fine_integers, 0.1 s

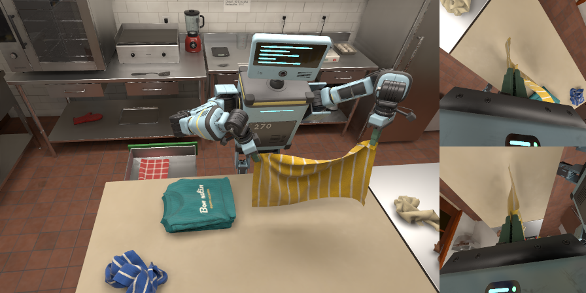R 462 -181 1255, 1 45 -89, -100 0 -1, 2. L 487 276 1333, 17 1 -99, 53 -84 9, 3. Base. Camera 1210 -435 2004, -74 10 -67, 11 99 3
46174,-18066,125472,-19636,19505,4556,195,48677,27605,133314,29668,8616,2594,272,0,0,0

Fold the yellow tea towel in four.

46885,-18252,126082,-19831,19862,4036,0,48770,28144,132303,28980,10600,2329,402,-20,-14,1
